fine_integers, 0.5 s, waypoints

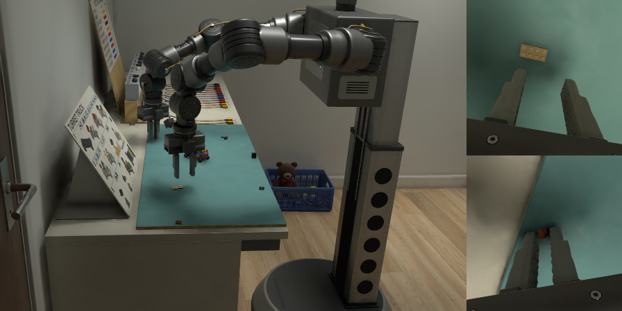R 666 -216 28, 0 0 -100, -83 -55 0, 14. L 563 223 68, 0 0 -100, -95 -32 0, 38. Base. Camera 610 1609 668, -13 -92 -36, -99 12 4
66567,-21565,2784,-27685,14818,31,1375,56274,22342,6752,25454,-18316,8,3807,0,0,0

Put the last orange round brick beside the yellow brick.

66567,-21565,2384,-27720,14763,-18,0,56193,22336,6778,25620,-18143,69,3807,0,-1,7
